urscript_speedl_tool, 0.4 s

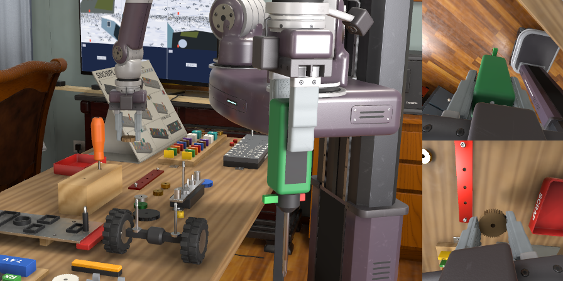R -216 347 1580, 0 100 0, -100 0 0, 39. L 96 146 683, 0 100 0, -26 0 97, 46. Base. Camera 461, 0 22 98, 100 -2 0

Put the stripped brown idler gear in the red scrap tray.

speedl(in_tool([-0.060, 0.163, 0.040, -0.01, 0.01, -0.58]), a=5) # right
rq_move(177) # right
speedl(in_tool([0.000, 0.000, 0.000, 0.00, 0.00, 0.00]), a=5) # left
rq_move(157) # left
set_base([0.000, 0.000, 0.000])
